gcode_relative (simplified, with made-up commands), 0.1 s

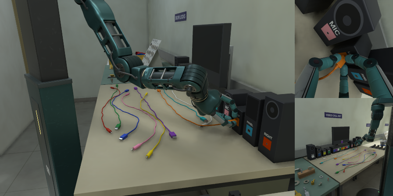R 349 -477 906, 71 -40 -59, -17 -90 40, 15, tips 0 -16 154, 10 6 152, -18 10 154. Base. Camera -306 -849 1210, 58 75 -30, 79 -62 -3

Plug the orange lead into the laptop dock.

G91 G1 X-4.0 Y1.7 Z-1.7 A0.0 B0.0 C0.0 S17.9
M100 (thumb) 0.0 -1.3 0.1
M100 (index) 0.9 0.8 0.0
M100 (middle) -0.4 1.2 0.1
